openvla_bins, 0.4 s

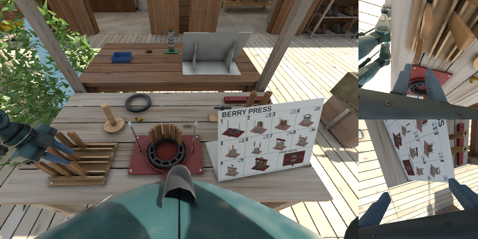R 459 -16 329, -1 36 93, -7 -93 36, 110. L -384 127 505, 41 59 70, -4 -75 66, 28. Base. Head 0 49. Camera 629, 0 -66 -75

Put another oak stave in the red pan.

128 128 128 128 128 128 255 124 132 125 129 133 130 65 128 128 128 128 128
